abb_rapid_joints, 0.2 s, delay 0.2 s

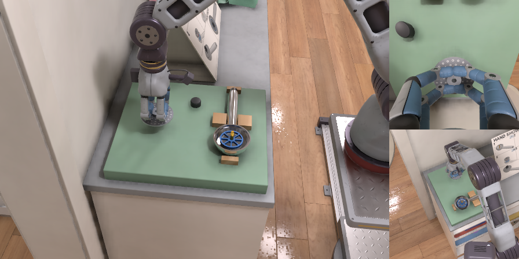R joints -1 31 101 0 48 -89, 846 9 80, 0 0 -100, -1 100 0, 0, tips 18 -7 130, 18 4 131, -18 4 131, -18 -4 131. Torso joints 391. Camera 686 746 785, 6 -70 -71, -99 -10 2
MoveAbsJ [-1.1,30.9,101.3,-0.3,47.9,-89.2], vmax, fine, tool0;
g_MoveTo 0.0;
Set_thumb [18.0,-6.9,130.2];
Set_index [18.4,4.3,130.8];
Set_middle [-18.4,4.2,131.0];
Set_ring [-18.4,-4.0,130.9];
Set_torso [391.4];

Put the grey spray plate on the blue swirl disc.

MoveAbsJ [-3.9,19.9,116.7,0.0,43.8,-86.6], vmax, fine, tool0;
g_MoveTo 0.5;
Set_thumb [18.0,-1.8,127.1];
Set_index [18.4,-4.8,125.6];
Set_middle [-18.4,-4.8,125.4];
Set_ring [-18.4,4.9,125.4];
